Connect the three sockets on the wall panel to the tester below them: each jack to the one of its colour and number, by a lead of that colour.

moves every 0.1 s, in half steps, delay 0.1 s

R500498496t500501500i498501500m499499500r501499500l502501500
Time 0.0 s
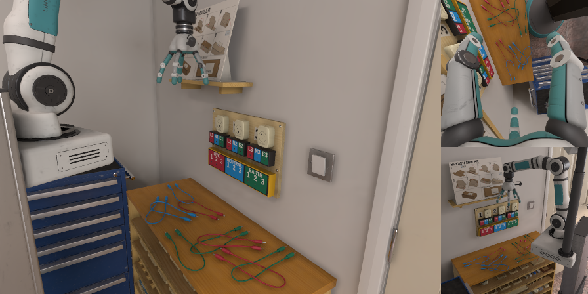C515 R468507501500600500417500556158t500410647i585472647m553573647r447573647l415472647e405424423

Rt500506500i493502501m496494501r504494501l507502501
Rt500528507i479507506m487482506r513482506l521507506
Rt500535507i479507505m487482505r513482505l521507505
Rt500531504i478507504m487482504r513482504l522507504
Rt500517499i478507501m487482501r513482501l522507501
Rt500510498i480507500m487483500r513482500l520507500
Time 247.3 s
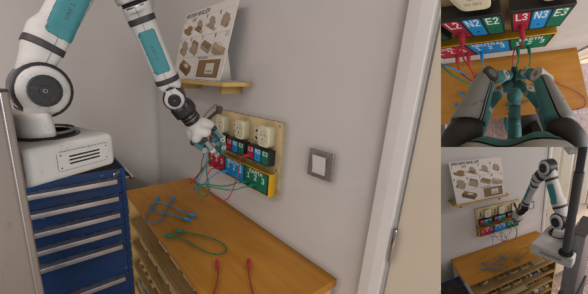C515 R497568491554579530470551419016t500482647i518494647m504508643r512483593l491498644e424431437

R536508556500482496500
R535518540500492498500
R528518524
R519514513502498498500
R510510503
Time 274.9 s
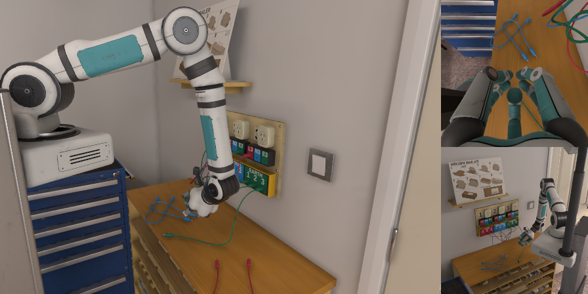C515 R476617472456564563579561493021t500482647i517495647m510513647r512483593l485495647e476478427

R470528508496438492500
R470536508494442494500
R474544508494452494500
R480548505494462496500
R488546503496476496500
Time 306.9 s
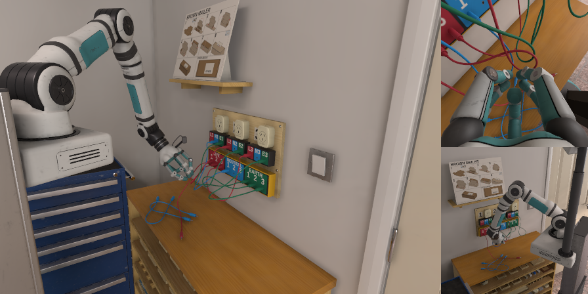C515 R466604516564573476424556468021t500482647i517495647m510513647r512483593l484495646e415467486

R495540448498562496500
R497540450498560496500
R497538450496560498500
R499538452496562500500
R499544456496560500500
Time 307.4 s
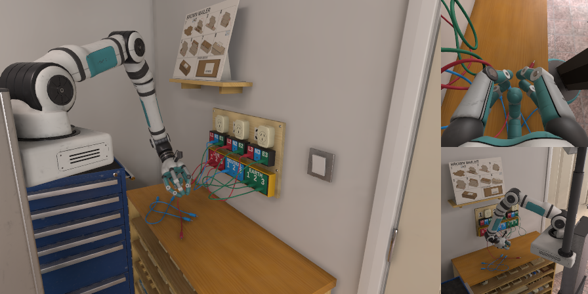C515 R464616501542570442421559514021t500482647i517495647m510513647r512483593l484495646e422483491

R499552458496554500500
R500554466496542502500
R501554478498528502500
R501546486500516500500
R499538492500506500500
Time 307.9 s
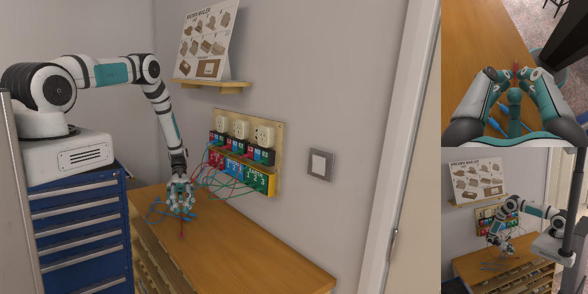C515 R463630492512567427434560545021t500482647i517495647m510513647r512483593l484495646e434500491

R500524496
R502512498
R502504498
hold
hold
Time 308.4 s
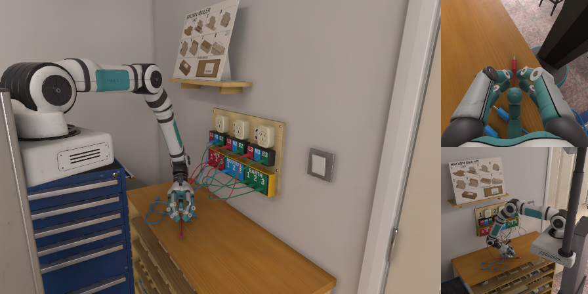C515 R463636491510567426435560546021t500482647i517495647m510513647r512483593l484495646e435506491

R501502488500500500500
R504508476498500500500
R506514466
R506520464498502500500
R504524472496502500500
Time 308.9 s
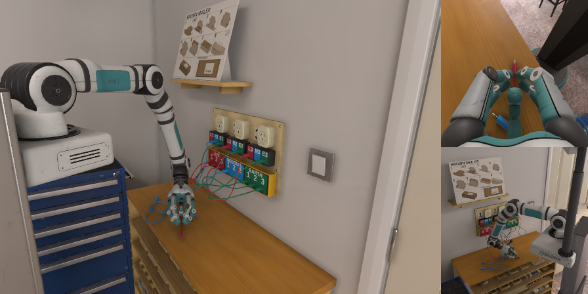C515 R464638487510566426435561546021t500482647i517495647m510513647r512483593l484495646e436507491

R503526484
R501522492
R500518496
hold
R500504496l499502501
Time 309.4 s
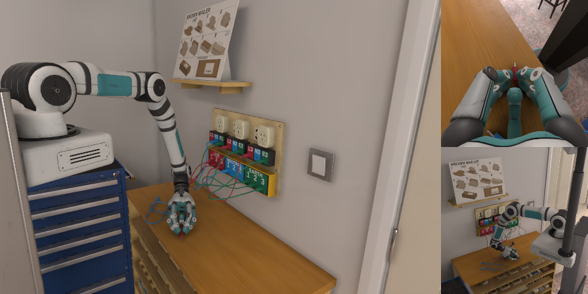C515 R465645483509565424435561545020t500482647i517495647m511512646r512483593l486494646e437513490

Rm497504502l497505502
Rm496507503l495507502
Rm495509503l493508503
Rm489497499l506509499
Rm485487489l516510489
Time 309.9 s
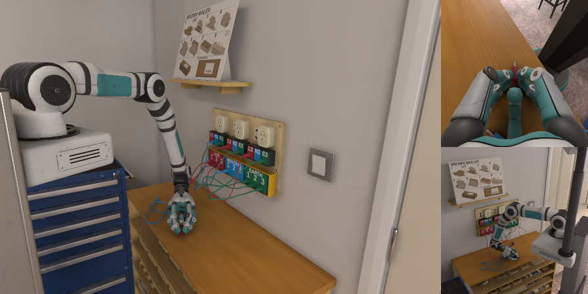C515 R465644483509565424435562545020t500482647i517495647m510511647r512483593l486494647e437513490

Rm487488489
Rm491495493l507507493
Rm491497495
Rl505508495
Rm492497496
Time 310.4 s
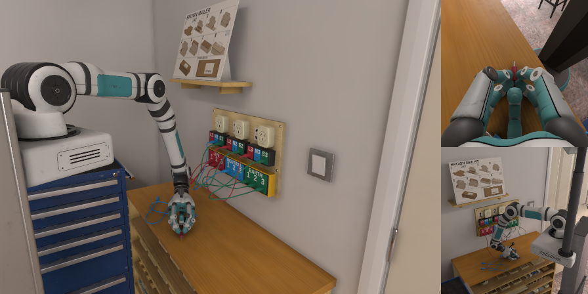C515 R465645483509565424435561545015t500482647i517495647m505507644r512483593l491497644e437514490

hold
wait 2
R500498498
R500494498
R500492498
R500488498
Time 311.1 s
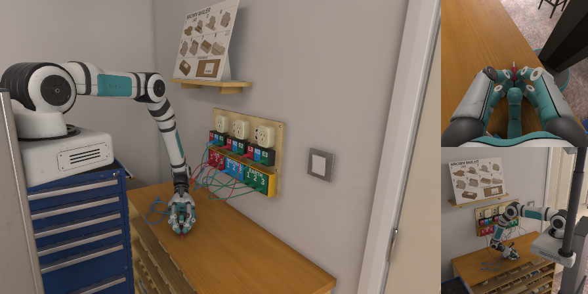C515 R465645483509565424435561545016t500482647i517495647m504508645r512483593l490498644e437513490

R500482498
R502476498
R502472498
R500472496
R500482496
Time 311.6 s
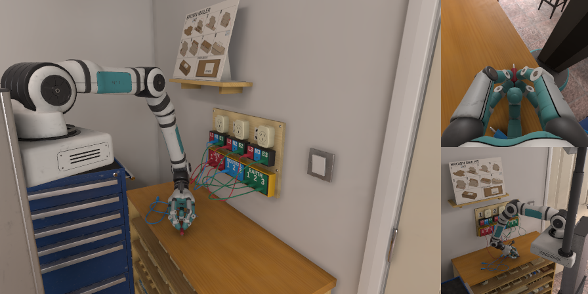C515 R465640483509565425435561545016t500482647i517495647m504509645r512483593l490499644e437508490

R500494498
hold
hold
R500492498
R500484498
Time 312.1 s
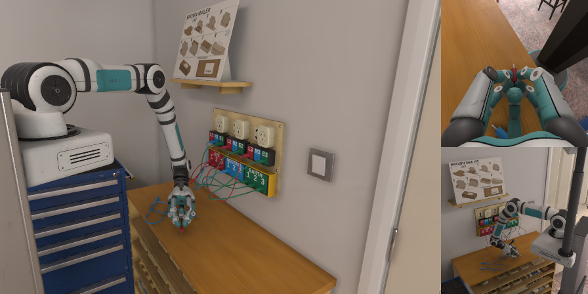C515 R465638483509565424435561545016t500482647i517495647m504509645r512483593l490499644e437506490

R500472498500498500500
R498462502502494500500
R493456508504486502500
R485452515504476504500
R480450525506466504500
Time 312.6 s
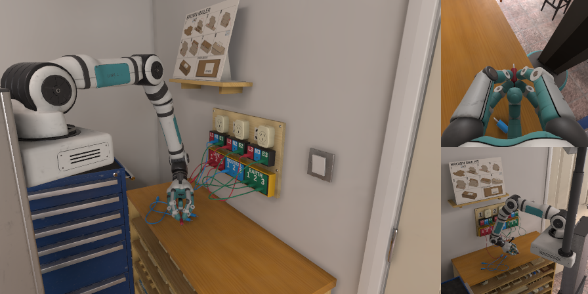C515 R463629485514567427431560541016t500482647i517495647m504509645r512483593l490499644e433494490

R474448534508458505500
R468444538508450507500
R467442542510444507500
R469440544512442507500
R473440546510442507500
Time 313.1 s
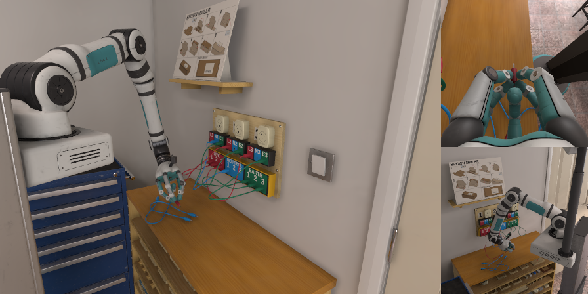C515 R456614496540574446416553510016t500482647i517495647m504509645r512483593l490499644e417473489

R481438547510442507500
R489436549510442503500
R497434552508444499500
R503432554506442498500
R516430557506442494500
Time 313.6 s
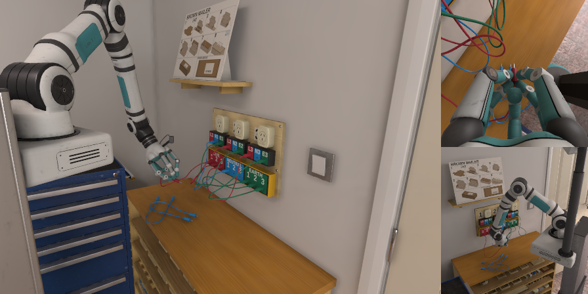C515 R453599510557579477419551471016t500482647i517495647m504509645r512483593l490499644e409457481

R526430559505444490500
R532430558503446486500
R536428558503446482500
R536428558503448482500
R538432560503452482500
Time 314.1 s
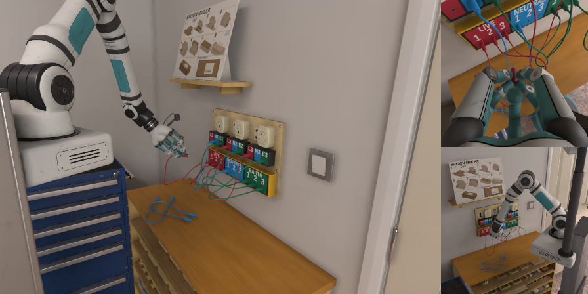C515 R459579528568572514450559436016t500482647i517495647m504509645r512483593l490499644e407445470

R542444558501456482500
R546462555501464482500
R545486547501476488500
R542508535502486494500
R533514522502494496500
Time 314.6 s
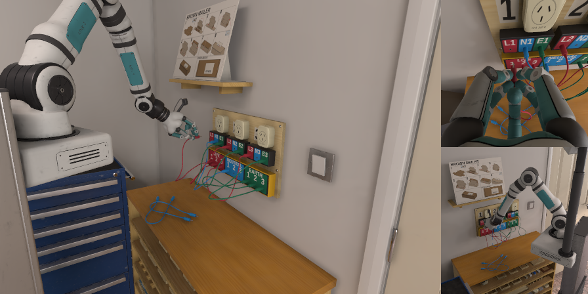C515 R471567545568562539485564425016t500482647i517495647m504509645r512483593l490499644e412443467

R521512511500498498500
R512508503
R508506499
R508504501502500500500
R508504501
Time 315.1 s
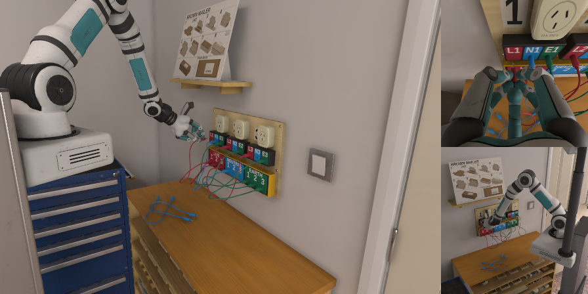C515 R476571549568561541489564424016t500482647i517495647m504509645r512483593l490499644e416448470

hold
hold
hold
hold
hold
hold
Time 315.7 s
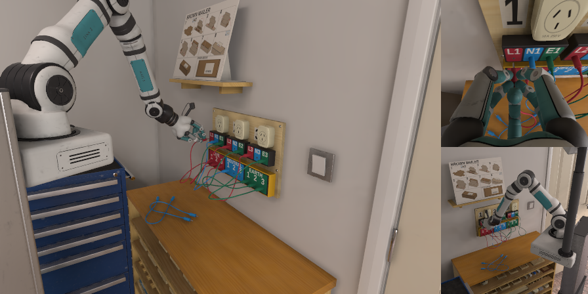C515 R477572550568560541488565425016t500482647i517495647m504509645r512483593l490499644e416448471

R506500500498500504500
R508502501496500506500
R510500501496500506500
R510498501498500504500
R510498501
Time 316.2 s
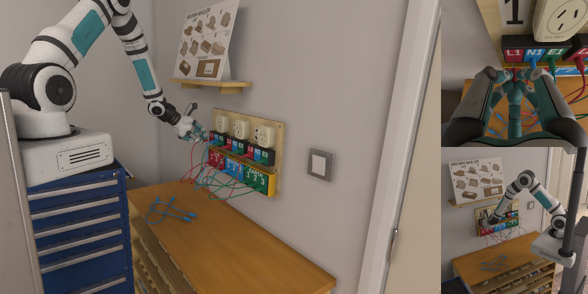C515 R479572551566564540486562423016t500482647i517495647m504509645r512483593l490499644e417449471

R510500503
R510498503
R510496503
R508494501
R508494501
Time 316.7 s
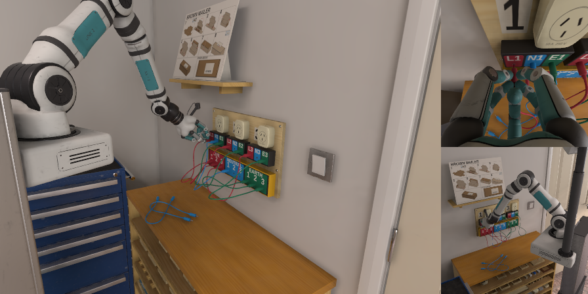C515 R481572553566564540486562423016t500482647i517495647m503509645r512483593l489500644e419449471

hold
hold
R504496498500500500500
hold
hold
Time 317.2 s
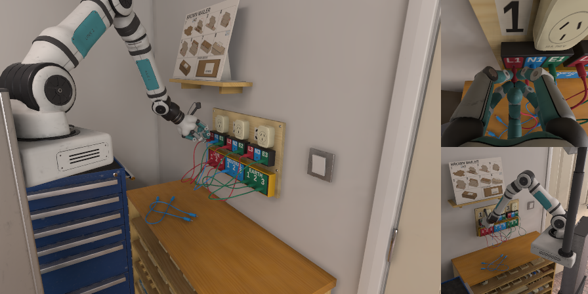C515 R482572553565565540486562423017t500482647i517495647m503510645r512483593l489500644e419449471

R502498500
hold
R508494501
R514492505
R516492507
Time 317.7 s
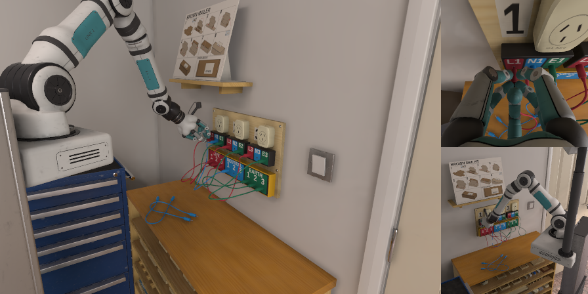C515 R483571553565565540486562423017t500482647i517495647m503510645r512483593l489501644e419450471

R516492507
R521490509
R523490511
R525490512
R527492512
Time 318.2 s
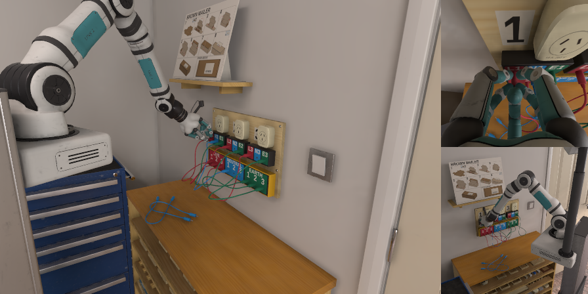C515 R485570555565565539485561422020t500482647i517495647m499515645r512483593l486505644e420450471

R525496512
R521500511
R510504505
R502506500
R496504496
